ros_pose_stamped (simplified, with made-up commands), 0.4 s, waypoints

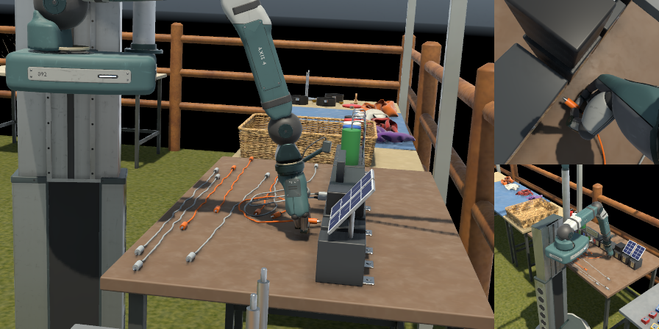R 99 556 26, -55 34 -76, 77 -16 -62, 0, tips 19 36 106, 19 56 107, 7 45 63. Base. Camera 1663 210 498, -97 12 -21, 12 99 4
pose: {position: {x: 0.0991, y: 0.5559, z: 0.0259}, orientation: {x: -0.751, y: -0.563, z: 0.124, w: 0.322}}
gripper: {position: 0.0000}
thumb: {thumb_x: 0.0189, thumb_y: 0.0358, thumb_z: 0.1056}
index: {index_x: 0.0186, index_y: 0.0563, index_z: 0.1072}
middle: {middle_x: 0.0066, middle_y: 0.0451, middle_z: 0.0629}
base: {forward: 0.0000, left: 0.0000, turn_left: 0.000}

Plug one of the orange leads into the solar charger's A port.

pose: {position: {x: 0.1021, y: 0.5636, z: 0.0259}, orientation: {x: -0.750, y: -0.565, z: 0.127, w: 0.319}}
gripper: {position: 0.0008}
thumb: {thumb_x: 0.0214, thumb_y: 0.0568, thumb_z: 0.0927}
index: {index_x: 0.0240, index_y: 0.0363, index_z: 0.0922}
middle: {middle_x: 0.0066, middle_y: 0.0442, middle_z: 0.0628}
base: {forward: 0.0003, left: 0.0000, turn_left: 0.000}
